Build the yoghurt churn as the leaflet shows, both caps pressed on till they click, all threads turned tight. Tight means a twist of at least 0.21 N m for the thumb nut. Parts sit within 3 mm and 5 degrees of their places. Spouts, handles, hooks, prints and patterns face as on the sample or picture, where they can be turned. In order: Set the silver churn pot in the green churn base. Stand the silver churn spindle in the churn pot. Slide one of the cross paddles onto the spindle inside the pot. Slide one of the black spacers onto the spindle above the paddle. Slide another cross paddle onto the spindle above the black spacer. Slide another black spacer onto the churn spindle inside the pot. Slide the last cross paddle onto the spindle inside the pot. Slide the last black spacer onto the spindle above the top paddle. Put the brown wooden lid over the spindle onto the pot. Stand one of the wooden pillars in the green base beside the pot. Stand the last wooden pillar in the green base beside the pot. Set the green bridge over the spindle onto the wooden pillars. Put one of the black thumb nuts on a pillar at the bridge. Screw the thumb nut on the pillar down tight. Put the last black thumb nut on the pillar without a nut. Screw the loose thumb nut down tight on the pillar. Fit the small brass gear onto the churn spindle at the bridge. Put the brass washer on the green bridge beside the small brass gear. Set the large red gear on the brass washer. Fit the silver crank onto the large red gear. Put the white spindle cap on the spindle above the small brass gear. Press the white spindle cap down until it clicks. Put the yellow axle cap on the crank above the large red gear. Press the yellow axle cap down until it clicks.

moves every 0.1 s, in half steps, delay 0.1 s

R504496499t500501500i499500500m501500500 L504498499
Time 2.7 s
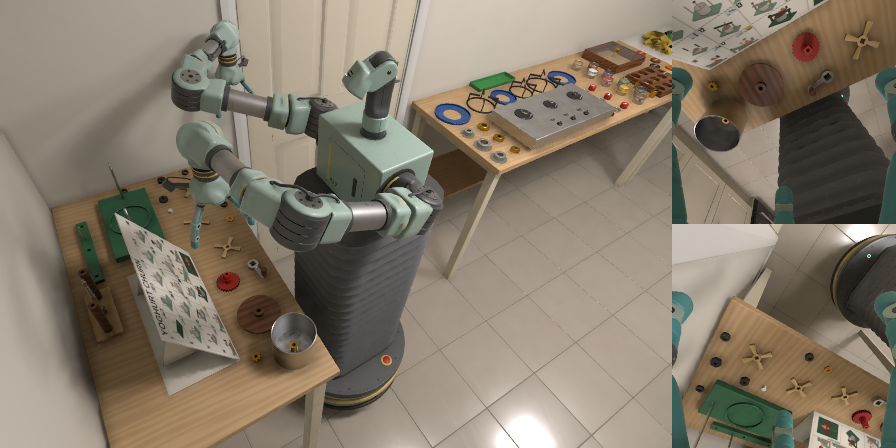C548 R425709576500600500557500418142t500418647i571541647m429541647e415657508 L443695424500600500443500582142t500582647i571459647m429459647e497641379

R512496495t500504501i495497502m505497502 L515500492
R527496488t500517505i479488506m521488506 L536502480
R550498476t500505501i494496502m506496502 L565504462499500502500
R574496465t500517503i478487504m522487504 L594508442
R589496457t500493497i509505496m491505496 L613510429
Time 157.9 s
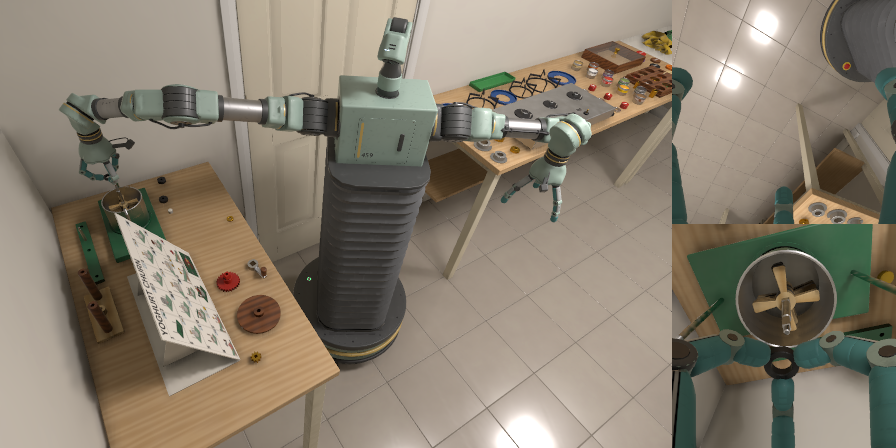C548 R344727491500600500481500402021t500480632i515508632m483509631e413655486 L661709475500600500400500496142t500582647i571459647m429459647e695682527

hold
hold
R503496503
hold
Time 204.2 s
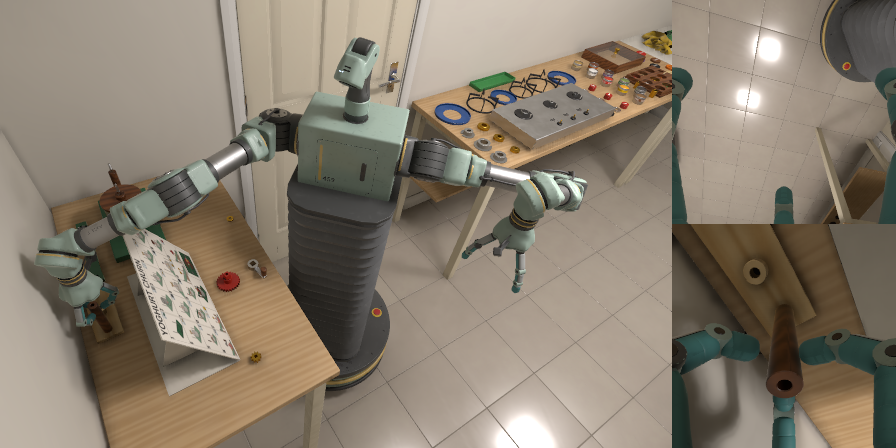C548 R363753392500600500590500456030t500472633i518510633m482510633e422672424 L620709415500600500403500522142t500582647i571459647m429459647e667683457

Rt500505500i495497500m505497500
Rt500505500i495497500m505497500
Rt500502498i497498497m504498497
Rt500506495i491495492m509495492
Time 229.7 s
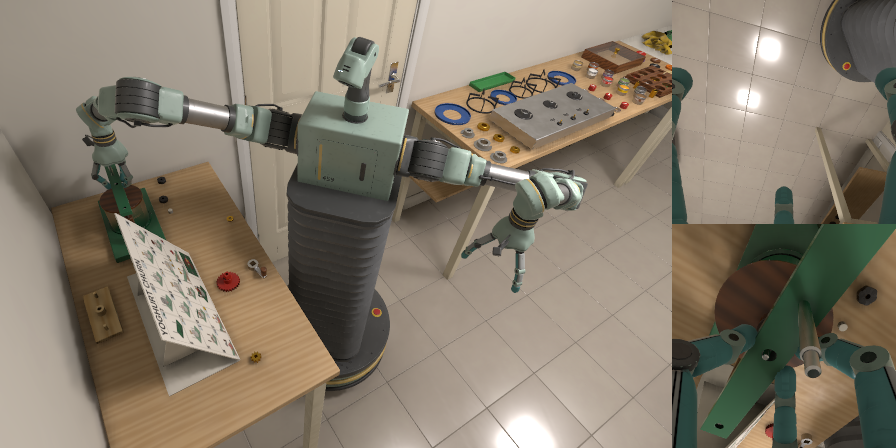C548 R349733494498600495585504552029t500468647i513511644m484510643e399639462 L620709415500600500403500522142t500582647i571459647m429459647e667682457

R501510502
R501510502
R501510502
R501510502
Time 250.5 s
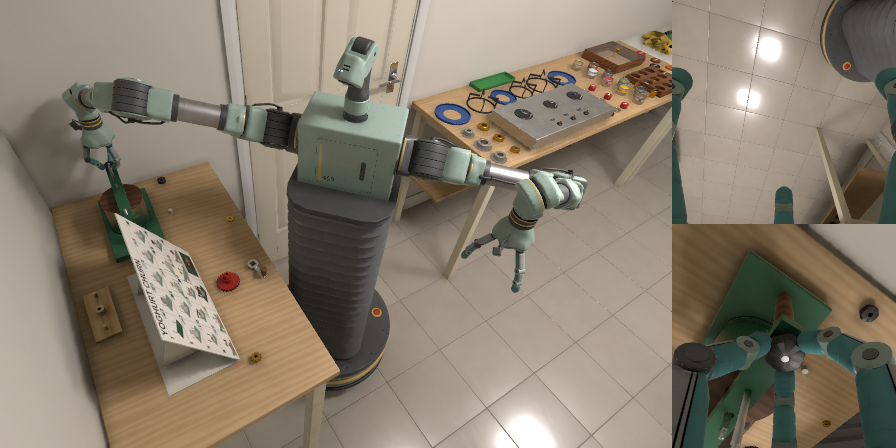C548 R332734516500600500585500553026t500480646i519510646m482511646e387650480 L620709415500600500403500522142t500582647i571459647m429459647e667682457

hold
Rt500509496i487496495
R503496501t500511495i486494493m512491493
Rt500507497i492496496m508495496
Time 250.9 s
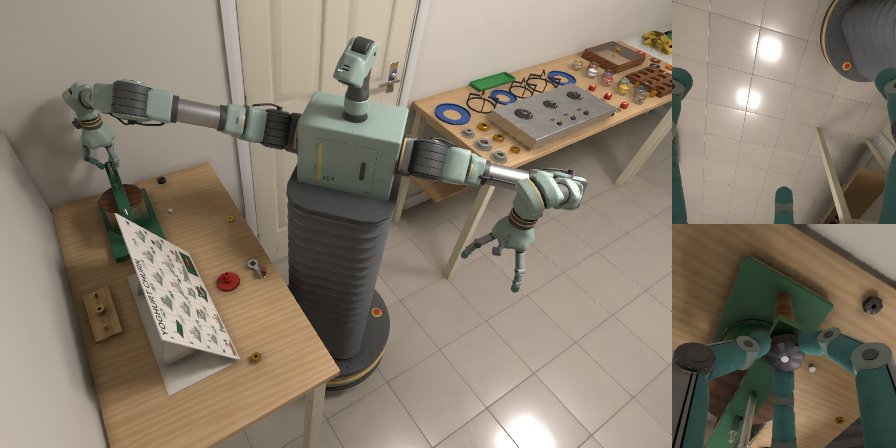C548 R332734516500600500587500549026t500480646i519510646m482510646e387650480 L620709415500600500403500522142t500582647i571459647m429459647e667682457

Rt500501500i499499500m501499500
Rt500499500i501501500m499501500
Rt500497500i502501500m498501500
Rt500496500i503502500m497502500
Rm497502500
Rm498501500
Rt500498500m498501500
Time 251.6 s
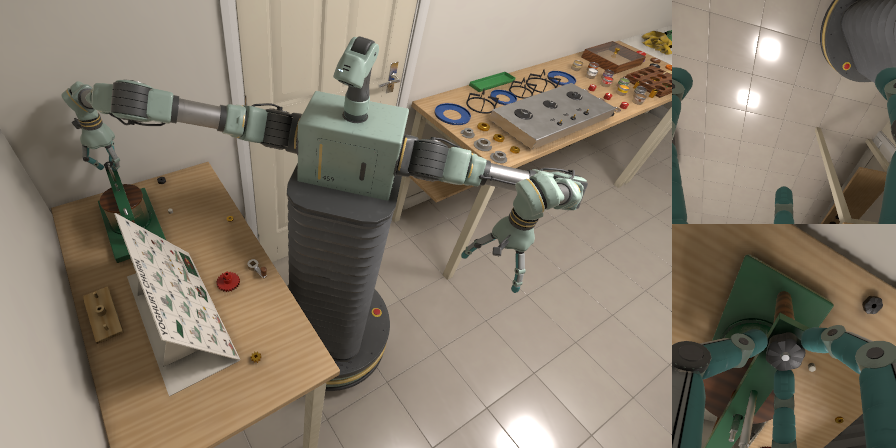C548 R333734516500600500587500549034t500476647i522512646m479513646e387650480 L620709415500600500403500522142t500582647i571459647m429459647e667682457

Rt500498500i500501500
Ri500501500
R502498503500494500500
R501498502500476500500
R501498502500450500500
R501498502498416501500
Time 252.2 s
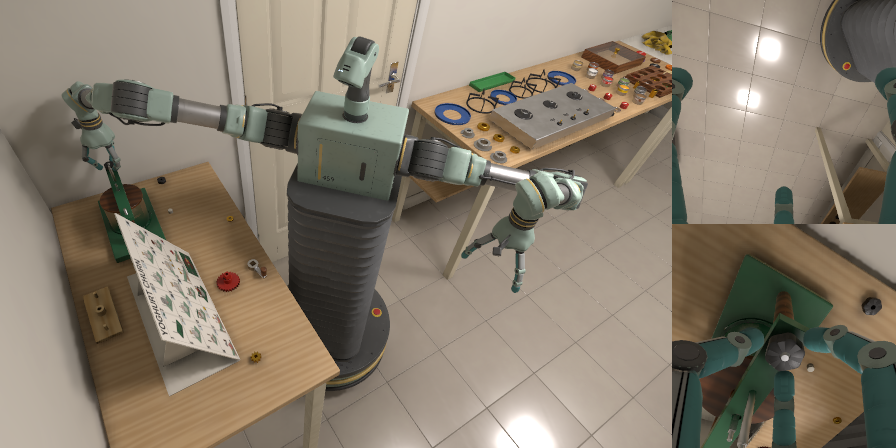C548 R333734516500600501586500552037t500473647i523513647m477514646e387650480 L620709415500600500403500522142t500582647i571459647m429459647e667682457

R503498501498392501500
R504498502500376500500
R504496502500370500500
R501496502500368500500
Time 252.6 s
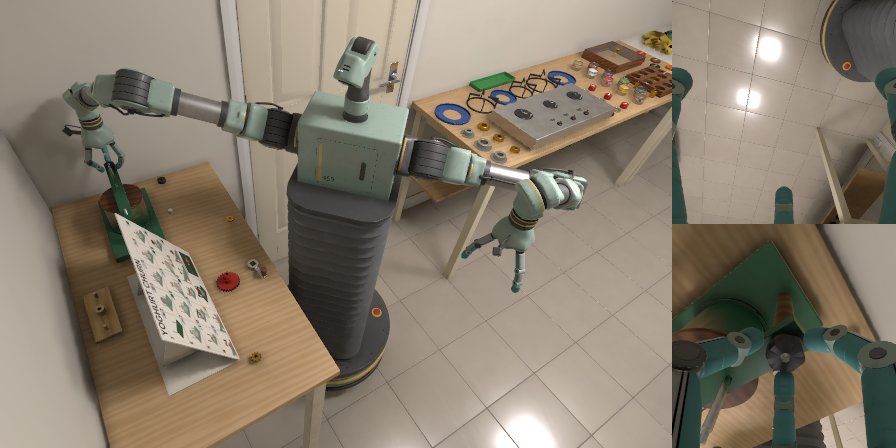C548 R333734516500600500548500588037t500473647i523513647m477514646e388645485 L620709415500600500403500522142t500582647i571459647m429459647e667682457

R501496502500368500500
R501496502500368500500
R501496502500384500500
R501498502500420500500
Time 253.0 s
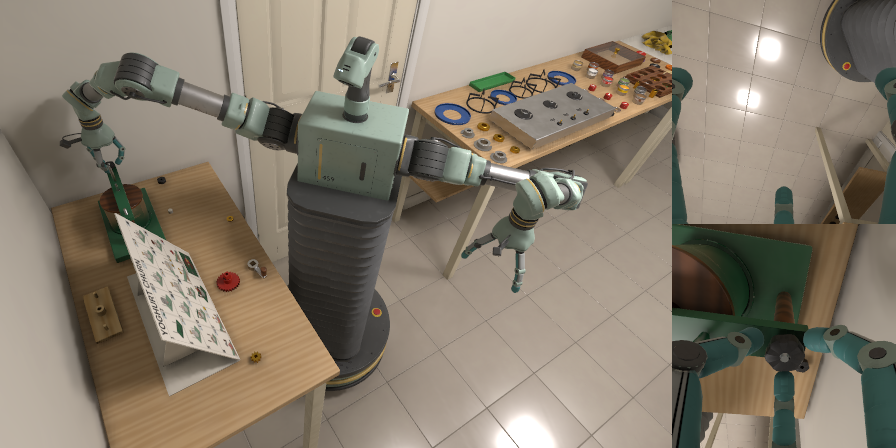C548 R333734516500600500476500597037t500473647i523513647m477514646e389640493 L620709415500600500403500522142t500582647i571459647m429459647e667682457

hold
hold
hold
hold
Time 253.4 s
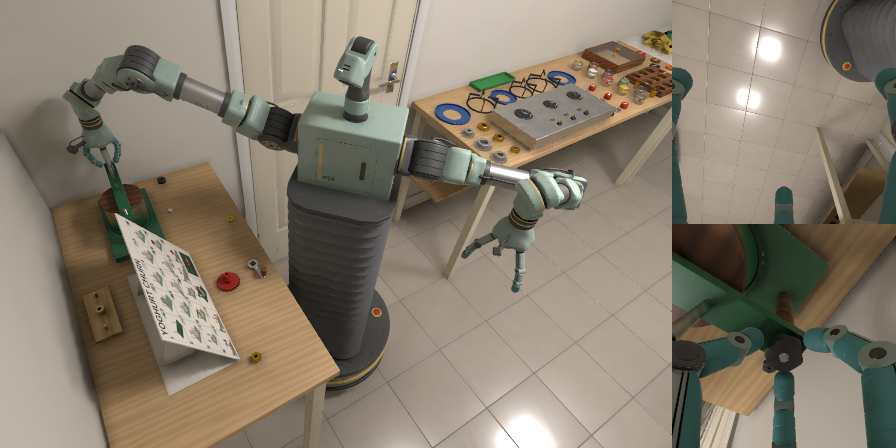C548 R333734516500600500444500583037t500473647i523513647m477514646e389639497 L620709415500600500403500522142t500582647i571459647m429459647e667682457

Rt500506500i496498500m504498500
hold
Rt500506500i496498500m504498500
Rt500506500i496498500m504497500
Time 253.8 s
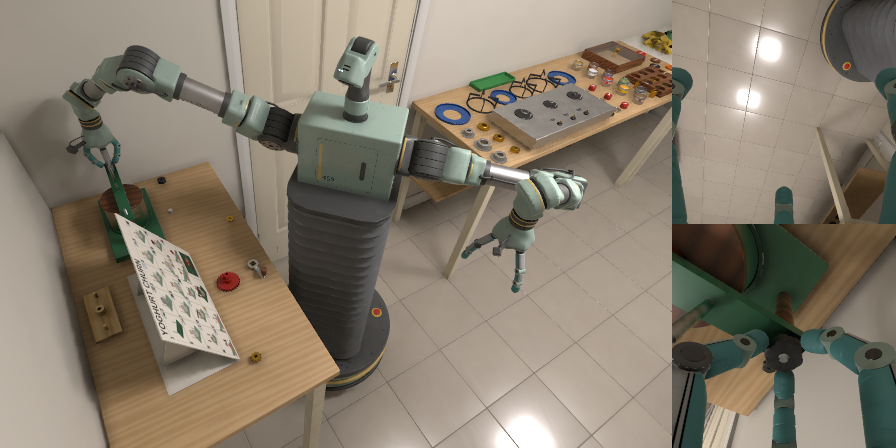C548 R332734516500600500444500583030t500478647i520512647m480512646e389639497 L620709415500600500403500522142t500582647i571459647m429459647e667682457

Rt500501499i496498500m500499500
Rt500503499i498499499m502498499
Rt500508496i491495495m509494495
Rt500514494i485491492m516491492
R503496501500508500500e499504489
R503496501500524500500e499506482
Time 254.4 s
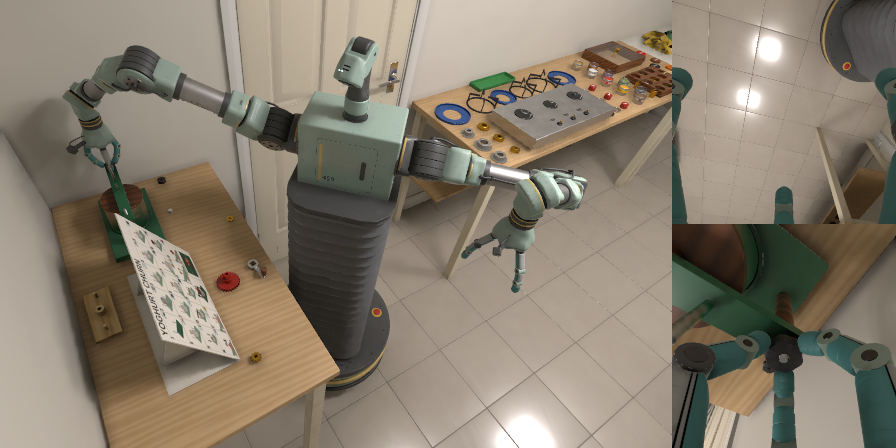C548 R332735516500600500444500583026t500480647i518511646m481511646e389639497 L620709415500600500403500522142t500582647i571459647m429459647e667682457

R501496502500550500500t500513494i486491492m515491492
R501496502500582500500i485491492m515490492
R501496502500610500500t500514494i484491492
R503496501500626500500
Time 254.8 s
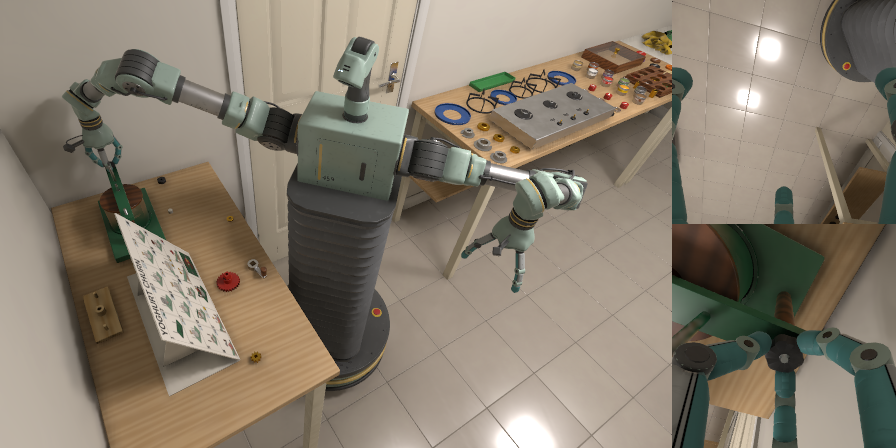C548 R333735516500600500464500593025t500480646i518510646m482512646e389640494 L620709415500600500403500522142t500582647i571459647m429459647e667682457

R503496501500632500500m515489492
R503496501500632500500i483491491m516489491
R503496501500632500500
R503496501500632500500
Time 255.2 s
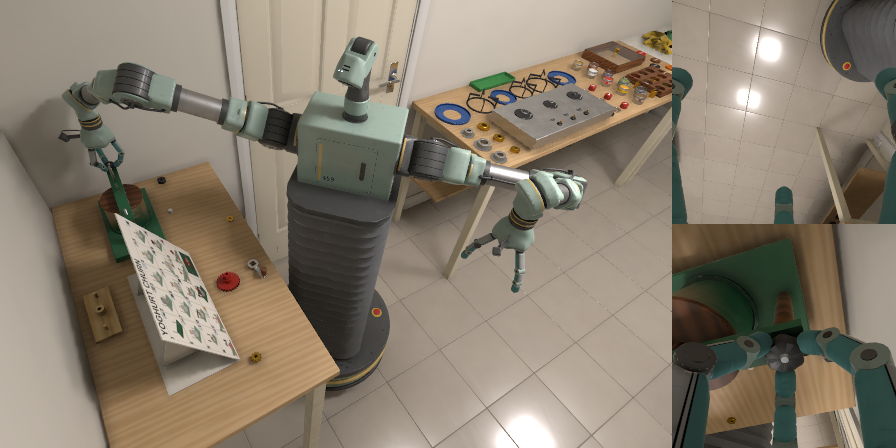C548 R332735516501600500534500594025t500480646i518510646m482512646e388645486 L620709415500600500403500522142t500582647i571459647m429459647e667682457

R503496501501616502500
R503496501501578502500
Ri482492491m515488492
R503496501498512501500
